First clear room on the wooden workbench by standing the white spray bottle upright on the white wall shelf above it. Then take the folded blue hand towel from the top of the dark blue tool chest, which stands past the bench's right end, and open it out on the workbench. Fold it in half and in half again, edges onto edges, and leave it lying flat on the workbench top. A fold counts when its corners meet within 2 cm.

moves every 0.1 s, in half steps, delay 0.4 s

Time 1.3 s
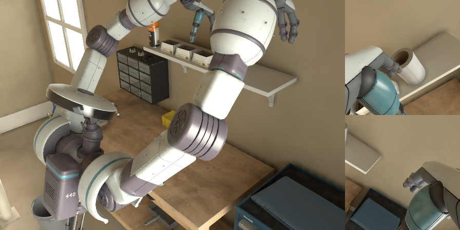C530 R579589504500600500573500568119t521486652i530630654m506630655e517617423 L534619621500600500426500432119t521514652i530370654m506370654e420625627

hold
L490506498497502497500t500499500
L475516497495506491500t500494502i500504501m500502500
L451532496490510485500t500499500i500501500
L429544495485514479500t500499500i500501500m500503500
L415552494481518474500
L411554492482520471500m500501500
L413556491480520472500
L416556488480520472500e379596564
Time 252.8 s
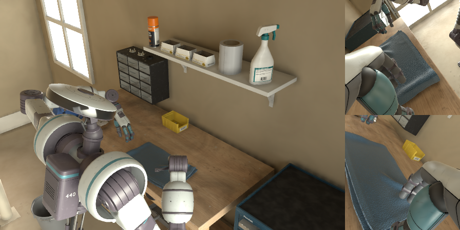C530 R499795597500598518497482598058t521519653i530597655m506597655e498817474 L421789676502600498430503571056t521480653i530404654m506403654e310711645

R529530564480500498500e545450559
R520530541489502499500e515476537
R510528515496500501500
R507528497500500500500
R508526488
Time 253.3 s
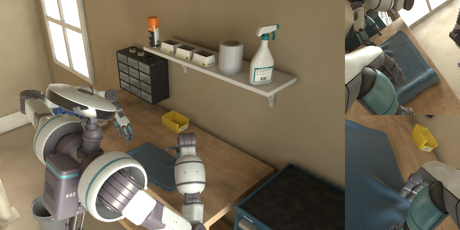C530 R509798620501600491491509599064t521516653i530600655m506600655e520799505 L421789676502600498429503571056t521480653i530404654m506403654e310711645

R507526489
R505520493
R503516495
R502508496
Rm500501499
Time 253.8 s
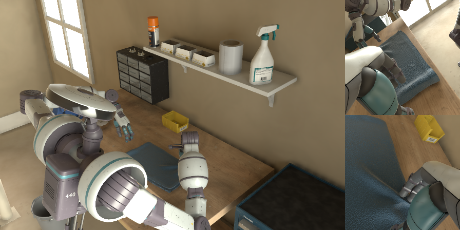C530 R512804622501599488492512599064t521516653i530600655m506600655e520799503 L421789675502600498429504571056t521480653i530404654m506403654e310711645

L500500500
hold
hold
R500494500
R501484502
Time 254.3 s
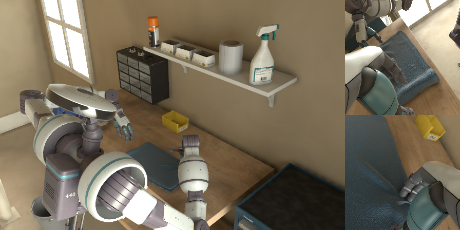C530 R512807621501599488492512599065t521516653i530600655m506600654e519800502 L421789675502600497429504571056t521480653i530404654m506403654e310711645

R501474504500504500500m500500501
R502468506502510499500
R507470505504520499500
R511474507504530499500m500499500
R512478506506534501500e504498502
R512478508507536499500e519488498
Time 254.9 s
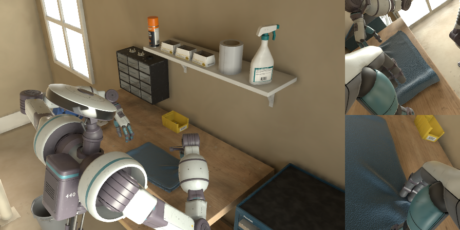C530 R513803621501599488493512599065t521516653i530600655m506601654e520799504 L421789676502600497429504571056t521480653i530404654m506403654e310711645

R513480507507536497500e515490496
R511480507506534498500
R508484504504528499500
R507490505504520499500
hold
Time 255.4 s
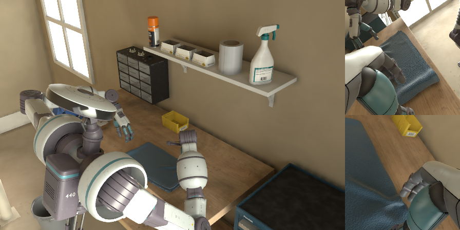C530 R515797623499600493520507598064t521516653i530600655m506600655e521798504 L421789676502600497429504571056t521480653i530404654m506403654e310711645

R501498502502504499500
hold
hold
hold
R501494492500498500500t500497500i500503500m500504500 L498496504t500503500i500497500m500497500
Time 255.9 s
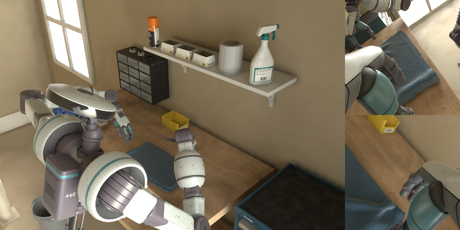C530 R517794624499600497538503593064t521516653i530600655m506600655e520799505 L421789676502600497429504571056t521480653i530404654m506403654e310711645

R504488479500496500500t500493500i500507500m500507500 L496492508t500507500i500493500m500493500
R508480462503492500500t500490500i500510500m500510500 L494482515500498500500t500510500i500490500m500490500
R513472446504490499500t500489500i500511500m500511500 L491474520501496502500t500511500i500489500m500489500
R516462428507488499500t500489500i500511500m500511500 L487466528501494502500t500511500i500489500m500489500
R518454414507484499500 L484460534501494502500t500511500i500489500m500489500
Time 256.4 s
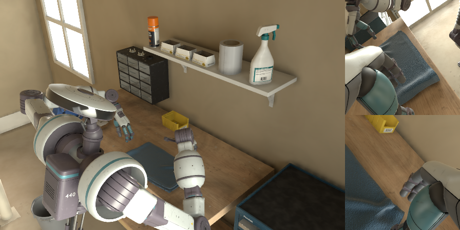C530 R517793623499600497538503593068t521514653i530602655m506602655e520799505 L420789676503600497429504571059t521482653i530402654m506402654e310711645

R520450407507484499500 L482458535501494502500t500509500
R520448407507482499500 L482456538501492502500
R520450407507482499500 L482458538501492502500
R521450408507482499500 L483456539501492502500
R521450408507484499500 L483456537501494502500
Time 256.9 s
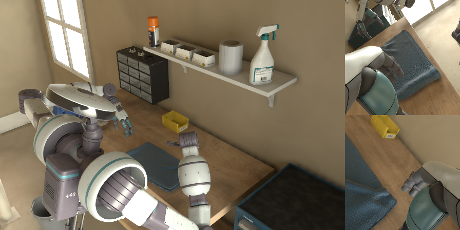C530 R521783605500600503526497596099t521499653i530618655m506618655e526798488 L417780684502600498426502568096t521500654i530384655m506384655e309709644

R520452410507484499500 L485458535501494502500
R517458419506486501500 L487464531501494502500
R516464433503488500500 L489470527501494502500
R512476454503490500500 L491480520
R507484471 L493488513501498502500
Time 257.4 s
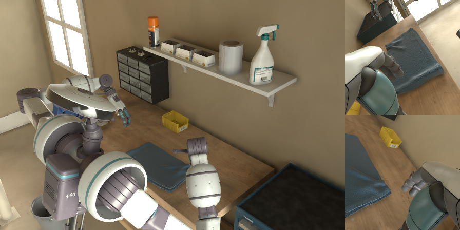C530 R525771584501599511513489599099t521498653i530618655m506618655e531796471 L413770692501600499423501563099t521502653i530383655m506383654e309708644

R504494486 L497496505
hold
L500500500
hold
hold
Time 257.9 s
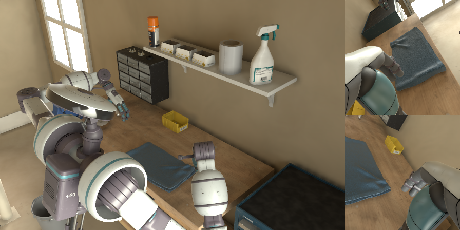C530 R527764571501599515504485599099t521498653i530618655m506618655e534792457 L411764698500600500420500561099t521502653i530383655m506383654e309708645

hold
hold
hold
hold
hold
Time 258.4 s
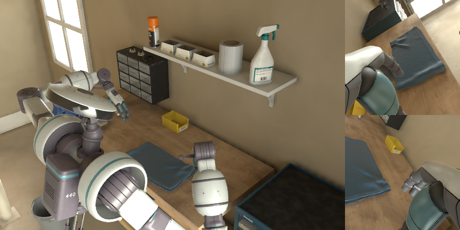C530 R528764571501599514504486599099t521498653i530618655m506618655e534792456 L411764698500600500420500561099t521502653i530383655m506383654e309708645

hold
hold
hold
hold
hold
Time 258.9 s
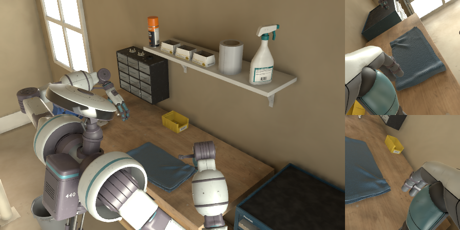C530 R528764571501599514504486599099t521498653i530618655m506618655e534792456 L411764698500600500420500561099t521502653i530383655m506383654e309708645

done
